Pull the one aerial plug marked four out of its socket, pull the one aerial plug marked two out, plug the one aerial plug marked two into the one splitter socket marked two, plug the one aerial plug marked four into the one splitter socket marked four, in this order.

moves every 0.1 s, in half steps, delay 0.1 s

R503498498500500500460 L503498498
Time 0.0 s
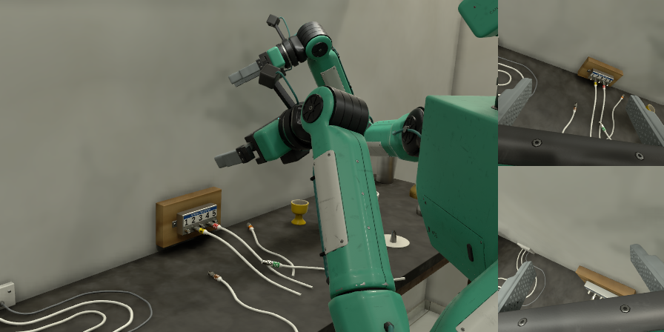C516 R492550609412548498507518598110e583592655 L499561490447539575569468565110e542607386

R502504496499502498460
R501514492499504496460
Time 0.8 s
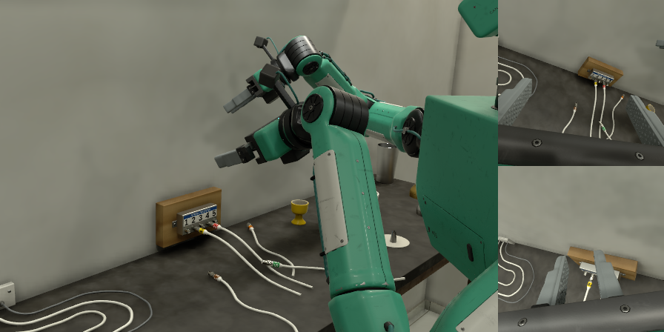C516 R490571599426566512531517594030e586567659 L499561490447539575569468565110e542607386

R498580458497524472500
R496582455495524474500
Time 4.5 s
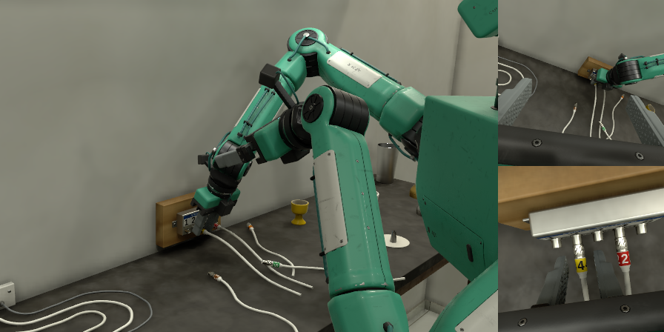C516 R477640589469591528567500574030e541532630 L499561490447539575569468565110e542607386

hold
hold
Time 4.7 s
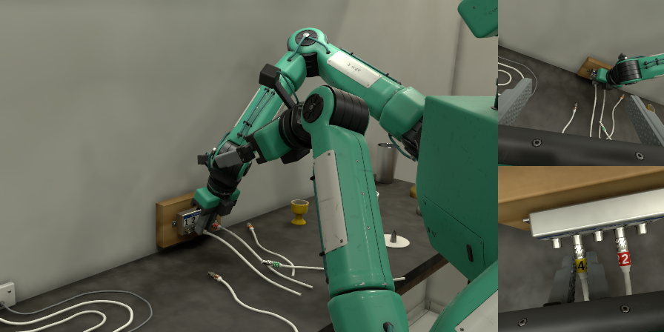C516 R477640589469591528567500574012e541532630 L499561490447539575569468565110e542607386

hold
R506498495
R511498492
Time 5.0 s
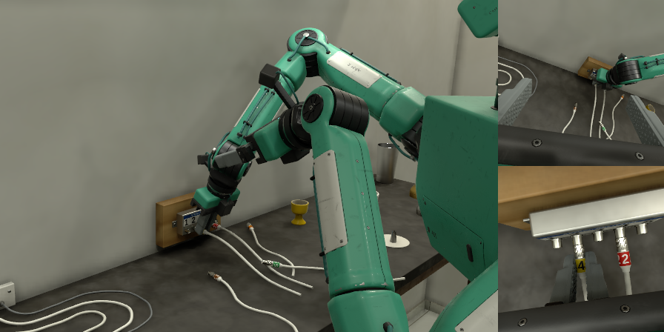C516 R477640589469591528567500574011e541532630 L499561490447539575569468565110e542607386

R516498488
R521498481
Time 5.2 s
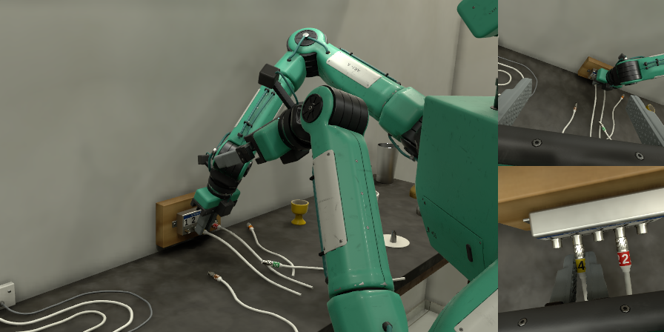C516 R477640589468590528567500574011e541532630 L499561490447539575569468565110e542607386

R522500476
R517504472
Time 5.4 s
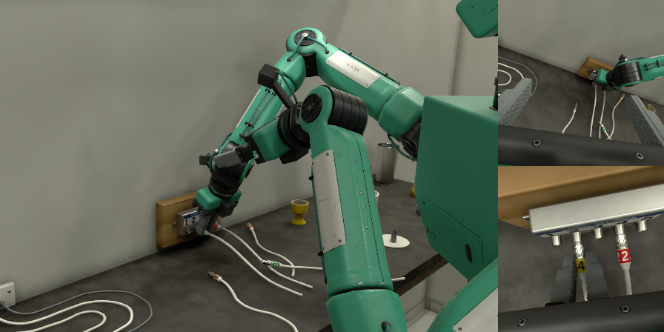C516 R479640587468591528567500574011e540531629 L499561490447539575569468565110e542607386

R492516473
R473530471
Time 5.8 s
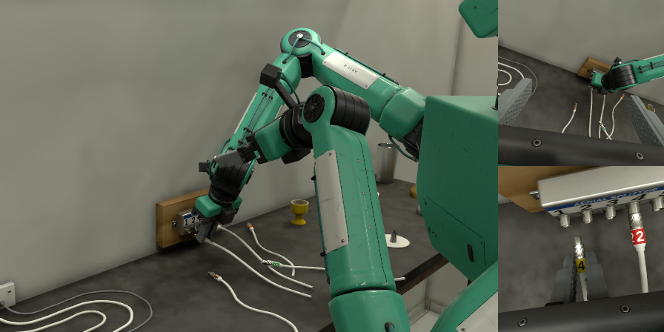C516 R477644582469591528567500574011e535532624 L499561489447539575569468565110e542607386

R482530483
R494526492
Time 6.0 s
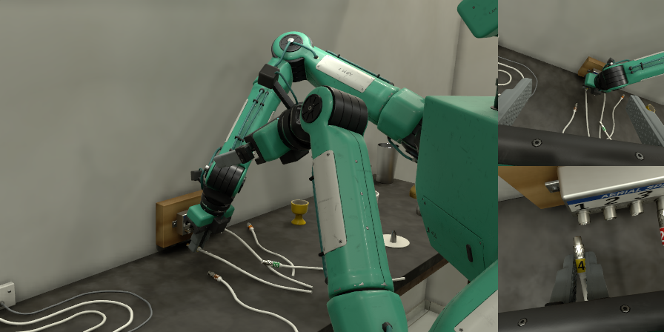C516 R473648579470591528567500574011e530535620 L499561490447539575569468565110e542607386

R500520497
R502512499
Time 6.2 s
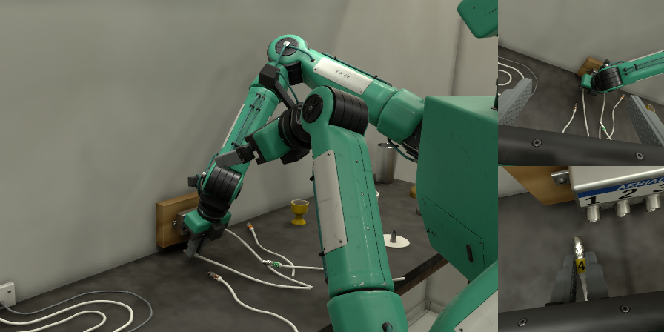C516 R472651578469591528567500574011e528536618 L499561490447539575569468565110e542607386

R502504499
hold
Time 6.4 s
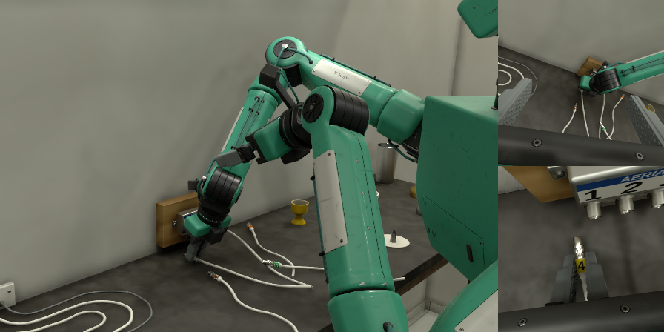C516 R472653578469591528567500574011e527537618 L499561490447539575569468565110e542607386

hold
R503498500500500500519
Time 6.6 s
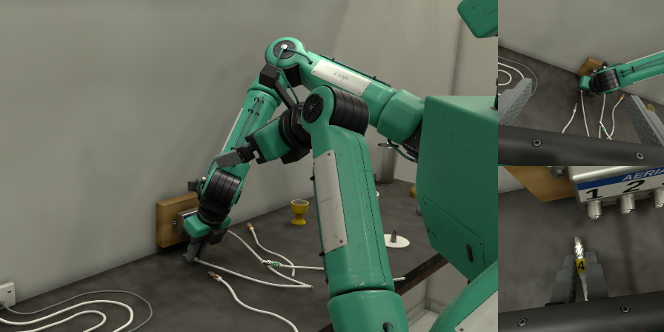C516 R472653578469591528567500574011e527537617 L499561489447539575569468565110e542607386

hold
hold
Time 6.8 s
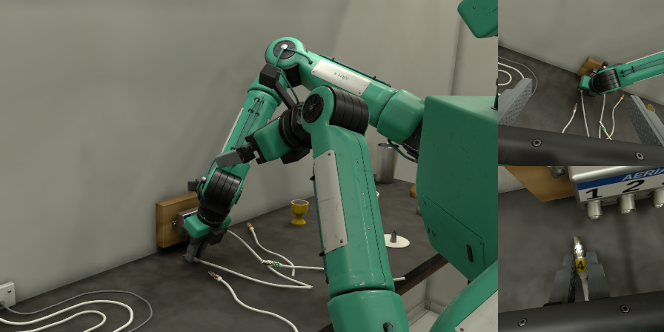C516 R472653578469591528567500574024e527537618 L499561489447539575569468565110e542607386

hold
R502496499
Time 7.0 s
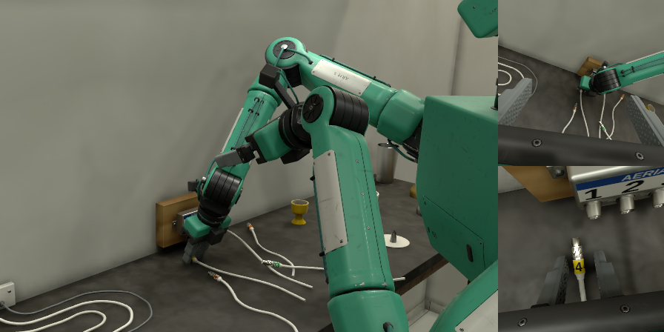C516 R472653578469591528567500574030e527537618 L499561489447539575569468565110e542607386

R502488499
R503476500
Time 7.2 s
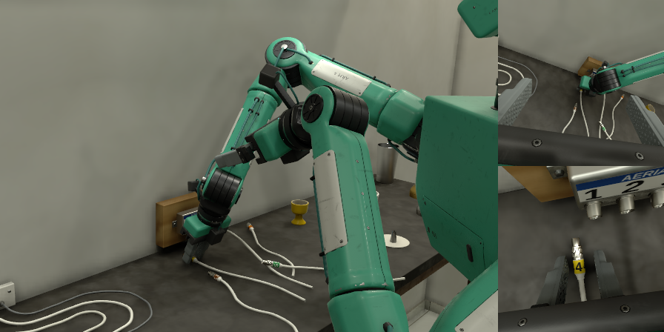C516 R472653578469591528567500574030e527537618 L499561489447539575569468565110e542607386

R508456504e521484517
R514440512
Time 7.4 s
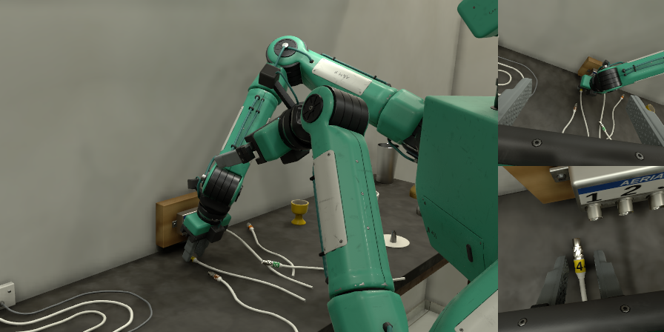C516 R472650578469591528567500574030e530535619 L499561489447539575569468565110e542607386

R524430525
R536428538
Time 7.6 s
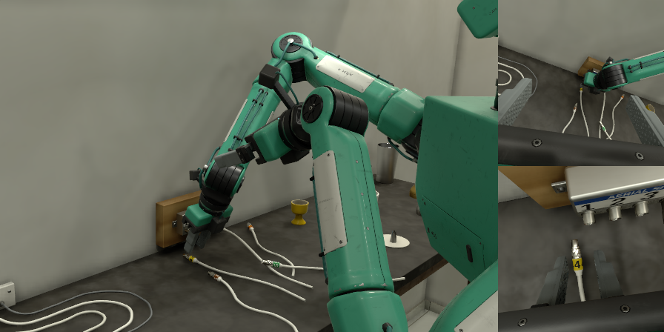C516 R474643580469591528567500574030e535531624 L499561489447539575569468565110e542607386

R546446548
R551466554
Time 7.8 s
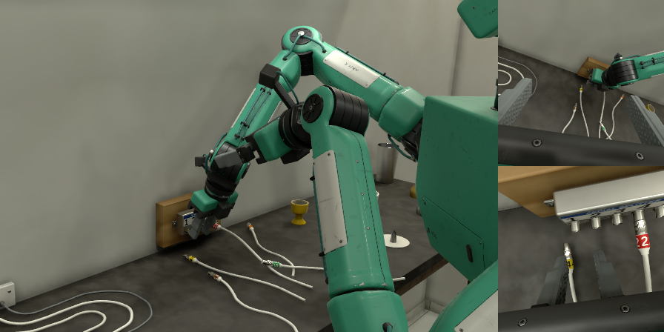C516 R477637583469591528567500574030e539530627 L499561489447539575569468565110e542607386

R546490550
R536508543
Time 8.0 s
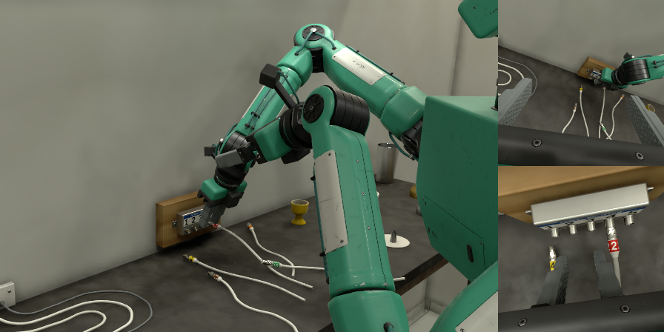C516 R483633590469591527567501574030e550530636 L499561490447539575569468565110e542607386

R519524531
R503530520e497522510
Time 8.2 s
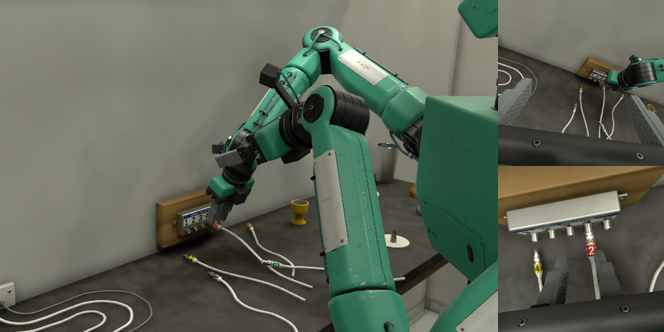C516 R486635595469591527567500574030e553532639 L499561490447539575569468565110e542607386

R497528512
R495520506
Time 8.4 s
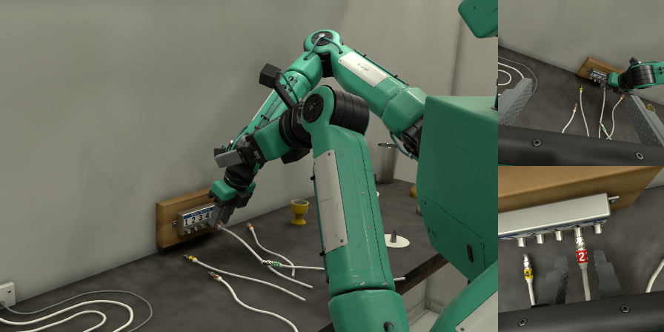C516 R486639597469591528567500574030e552534639 L499561490447539575569468565110e542607386

R497508502
hold
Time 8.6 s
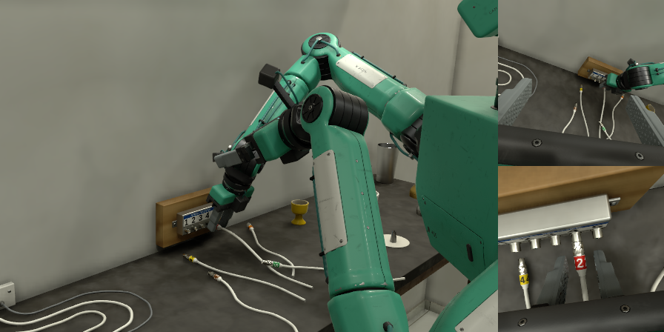C516 R485640597469591528567500574030e551535639 L499561490447539575569468565110e542607386

hold
R503498498500500500470
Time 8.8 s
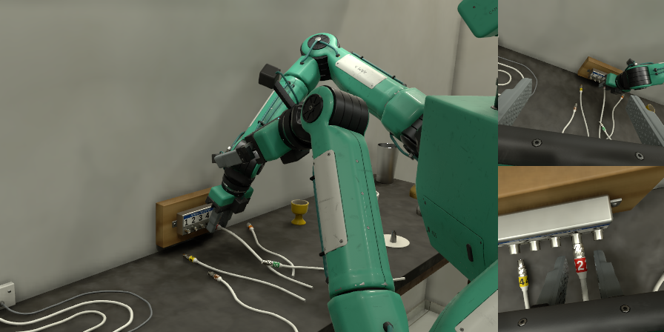C516 R485641597469591528567500574030e551535639 L499561490447539575569468565110e542607386

hold
hold
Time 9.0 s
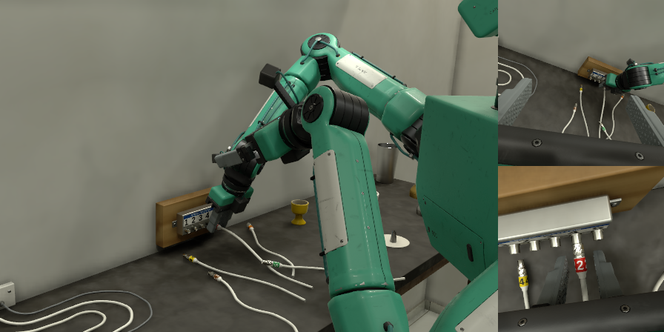C516 R485641597469591528567500574012e551535639 L499561490447539575569468565110e542607386

R502496499
hold
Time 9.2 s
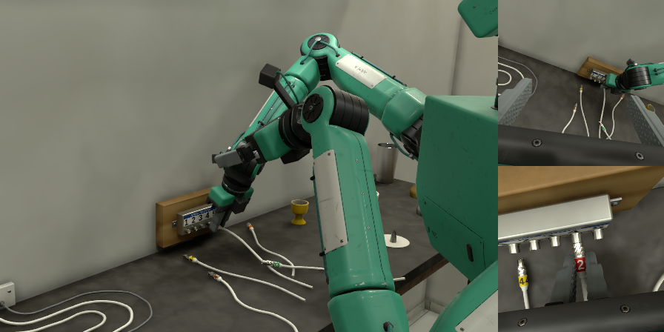C516 R485641597469591528567500574011e551535639 L499561490447539575569468565110e542607386

R506496495
R511496492
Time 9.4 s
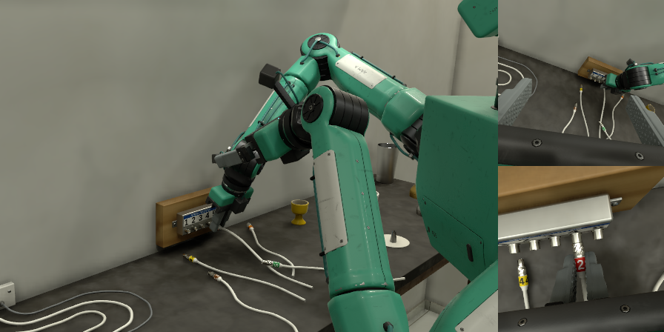C516 R485641597469591528567500574011e551535639 L499561490447539575569468565110e542607386

R516496485
R520496480
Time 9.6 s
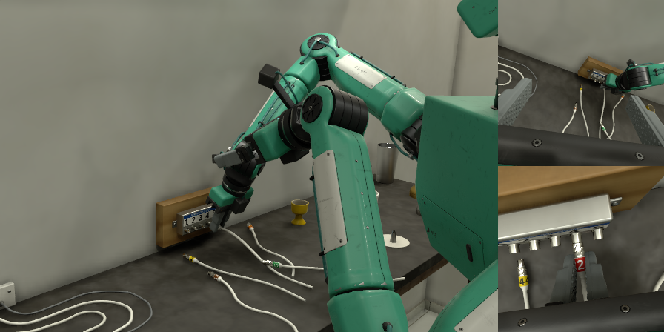C516 R485641597469591528567500574011e551535639 L499561490447539575569468565110e542607386

R513496468
R500496457
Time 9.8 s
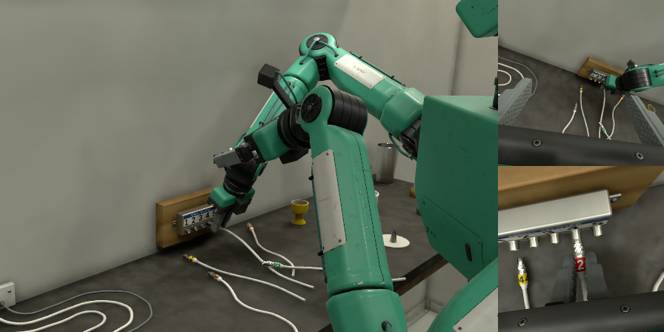C516 R487641596469591528567500574011e551535639 L499561490447539575569468565110e542607386

R477498457 L500500497
R467500460
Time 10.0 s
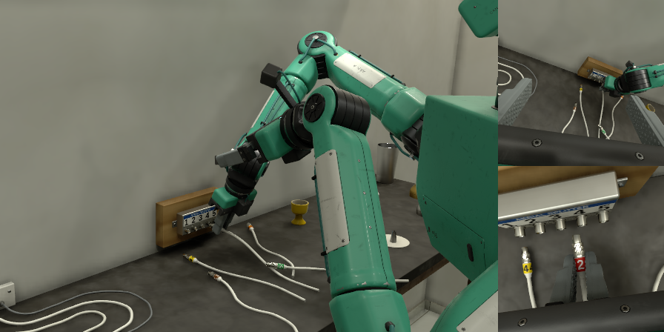C516 R486641590469591528567500574011e545533634 L499561489447539575569469565110e542607386

R469498473
R479496489
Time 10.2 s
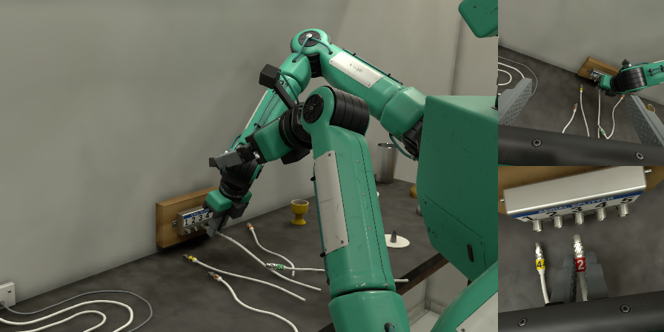C516 R482641586470591528567500574011e541532630 L499561489447539575569468565110e542607386

hold
R500496500
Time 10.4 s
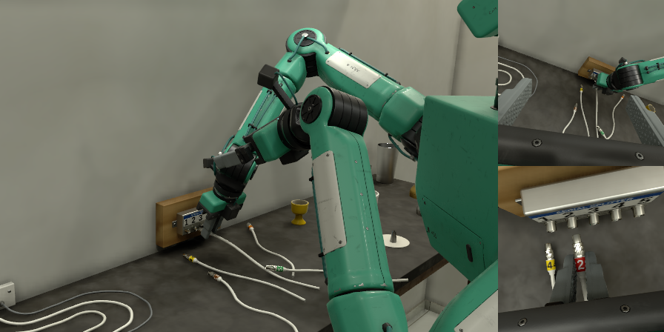C516 R480641586469591528567500574011e540532629 L499561490447539575569468565110e542607386

hold
R502498499
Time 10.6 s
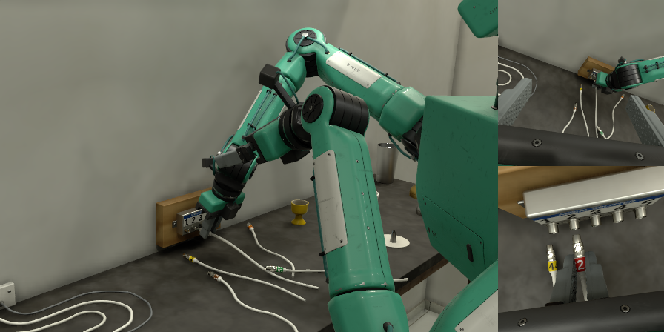C516 R480641586469591528567500574011e540532629 L499561490447539575569468565110e542607386

hold
R502498499
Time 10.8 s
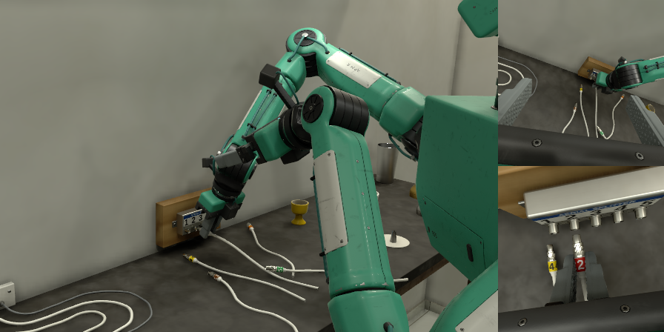C516 R480641586469591528567500574011e540532629 L499561490447539575569468565110e542607386

hold
R500498500
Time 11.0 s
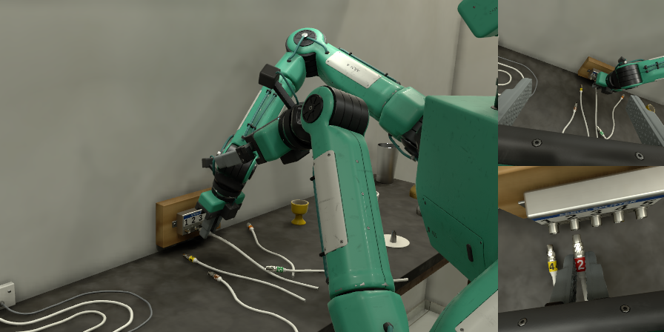C516 R480641586469591528567500574011e540532629 L499561490447539575569468565110e542607386

R497498502
R496498505
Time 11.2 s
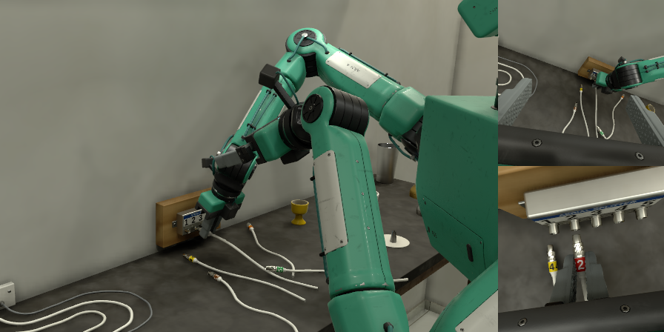C516 R480641586469591528567500574011e540532629 L499561490447539575569468565110e542607386

R496498505
R495496506
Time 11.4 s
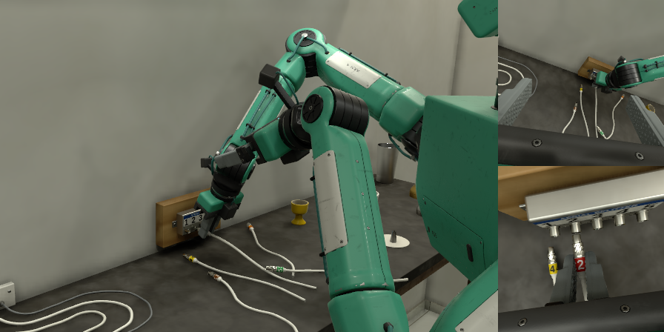C516 R479641587469591528567500574011e540532629 L499561490447539575569468565110e542607386

R493496508
R492496509
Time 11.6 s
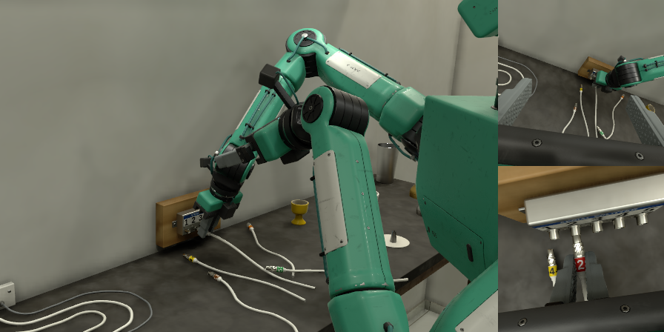C516 R479641587470591528567500574011e540532629 L499561490447539575569468565110e542607386

R490496510
R487496512
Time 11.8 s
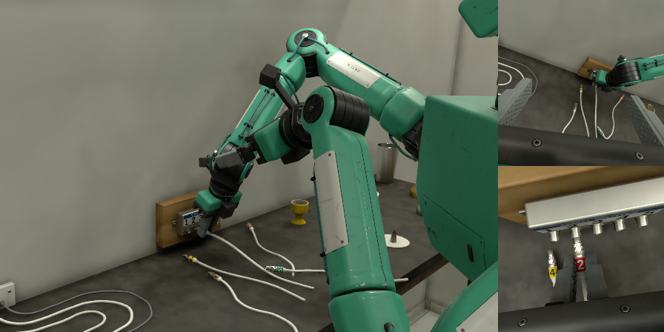C516 R478641588470592527567500574011e541532630 L499561489447539575569468565110e542607386

R485498514
hold
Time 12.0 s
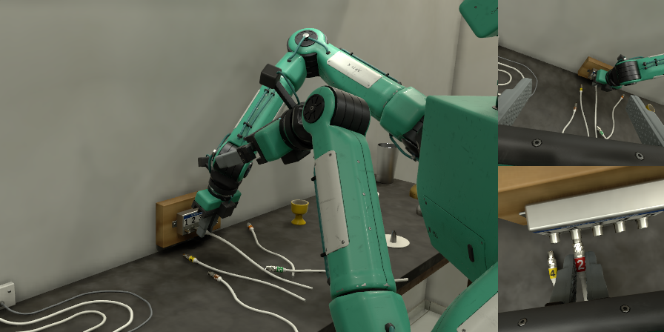C516 R478641588470592527567500574011e541532630 L499561489447539575569468565110e542607386

R494498505
R498496501
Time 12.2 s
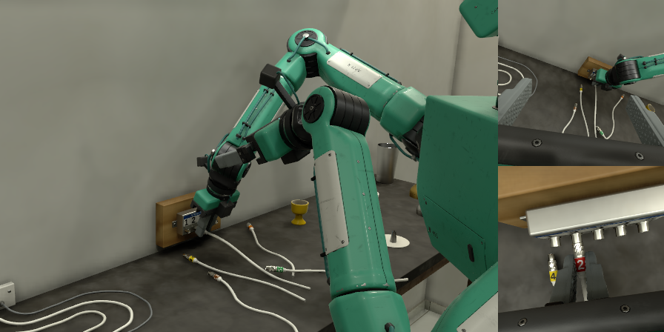C516 R477641588470592527567500574011e540532630 L499561489447539575569468565110e542607386

R505496496
hold
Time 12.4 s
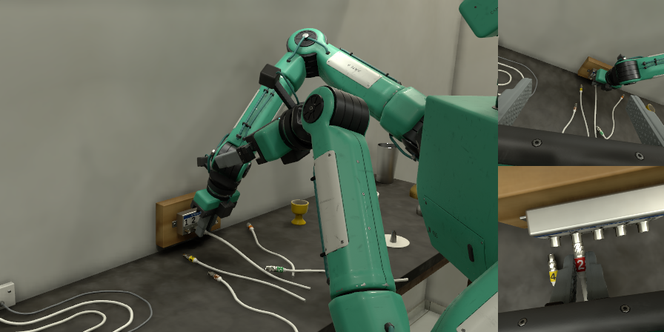C516 R477641588470591527567500574011e540532630 L499561489447539575569468565110e542607386

R505496496
R505496496
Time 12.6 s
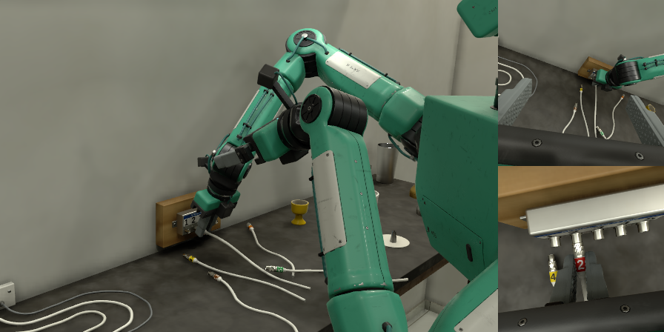C516 R477641588469591528567500574011e540532630 L499561490447539575569468565110e542607386

hold
R503496498
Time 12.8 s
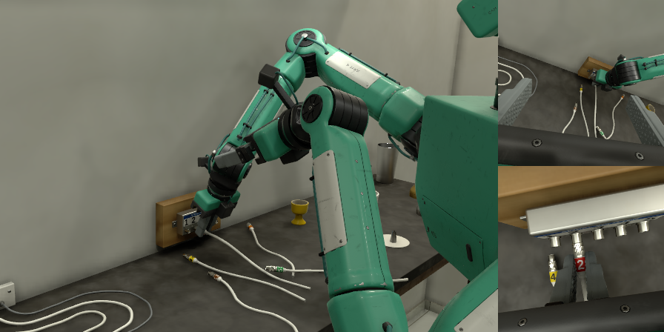C516 R477641588469591528567500574011e540532630 L499561490447539575569468565110e542607386

hold
hold
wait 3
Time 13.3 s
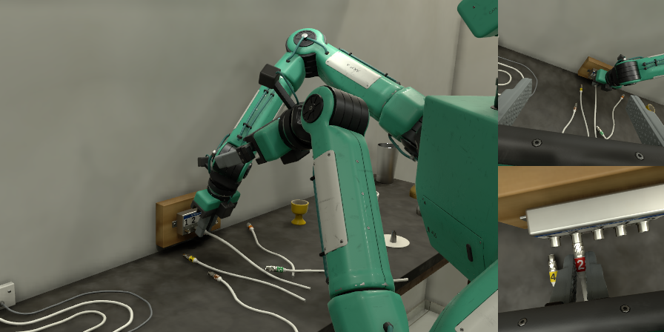C516 R477641588469591528567500574011e540532630 L499561490447539575569468565110e542607386

hold
hold
R503498498500500500519
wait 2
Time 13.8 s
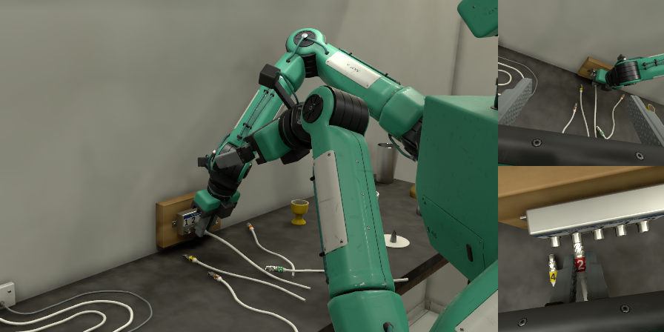C516 R477641588469591528567500574028e540532629 L499561490447539575569468565110e542607386

hold
hold
R503490498
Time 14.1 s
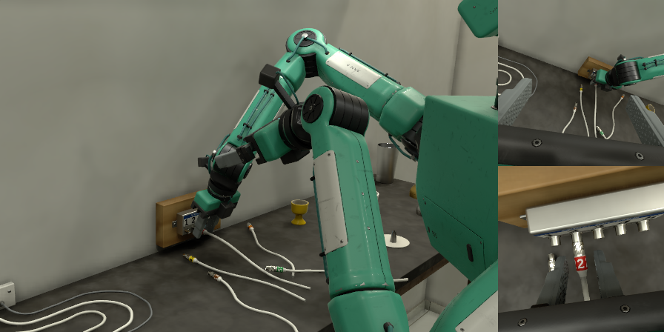C516 R477641588469591528567500574030e540532629 L499561490447539575569468565110e542607386

R508482494
R508472484
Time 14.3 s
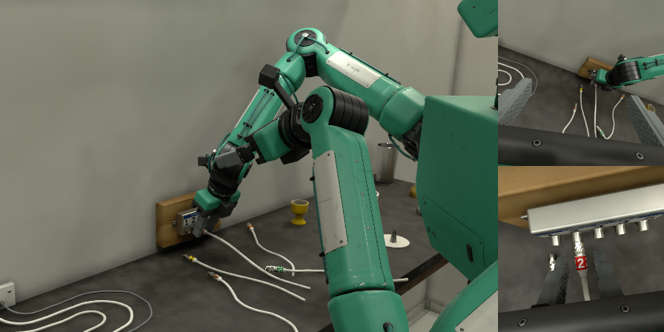C516 R478640588469591528567500574030e541532629 L499561490447539575569468565110e542607386

R503462475
R488472461
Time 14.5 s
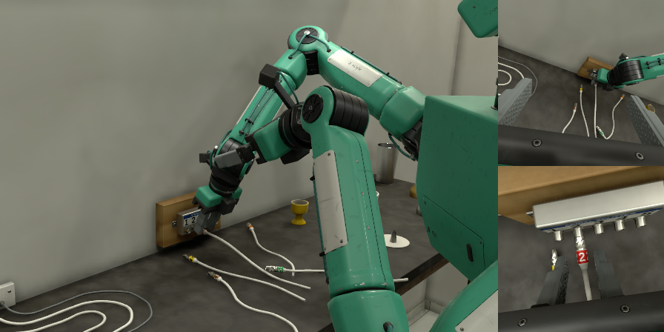C516 R478637586469591528567500574030e541530629 L499561490447539575569468565110e542607386

R473498448
R471526452
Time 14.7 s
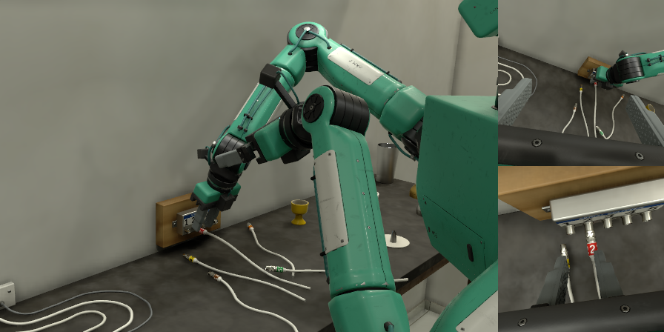C516 R476635582469591528567500574030e540528627 L499561490447539575569469565110e542607386

R485548474
R498550491500498503500
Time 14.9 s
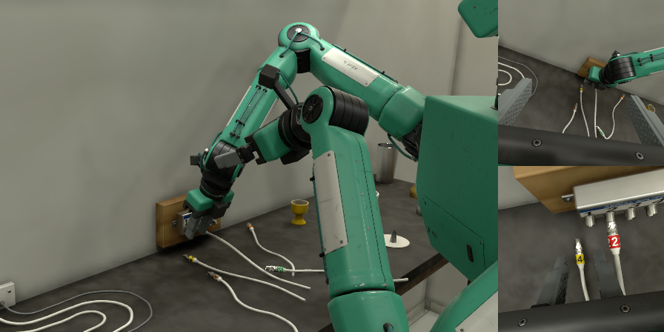C516 R473641577470591528567499574030e532530620 L499561489447539575569468565110e542607386

R503534498
R503516500
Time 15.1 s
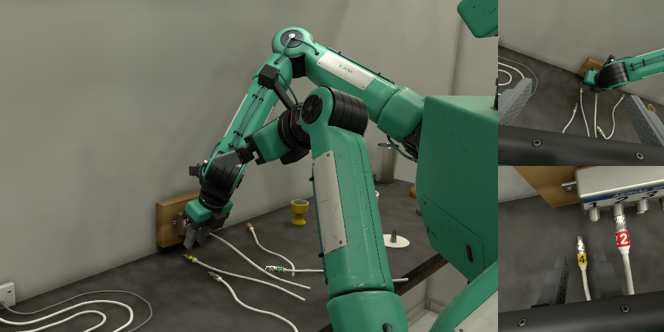C516 R473645577469591528567500575030e530532619 L499561490447539575569468565110e542607386

hold
hold
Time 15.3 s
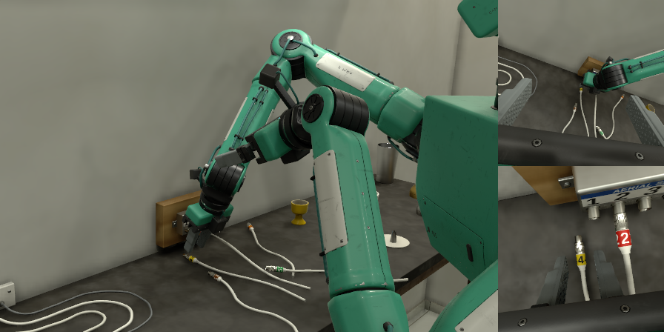C516 R473646577468591528567500575030e530533618 L499561490447539575569468565110e542607386

hold
R502500499
R500506500500502500500
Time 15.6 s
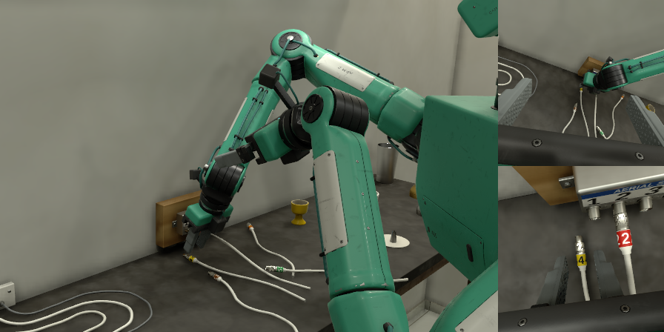C516 R473646577468591528567501575030e530533618 L499561489447539575569468565110e542607386

R497514502500504500500
R497522502500506500500
